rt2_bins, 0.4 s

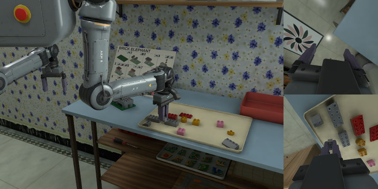R 286 -449 63, 0 0 -100, 78 -62 0, 14. L 446 126 131, 0 0 -100, 0 -100 0, 94. Base. Camera -807 -444 626, 92 8 -38, 8 -100 -1

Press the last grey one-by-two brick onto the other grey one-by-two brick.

0 182 177 136 127 127 50 254 128 128 128 128 128 128 0 128 128 128
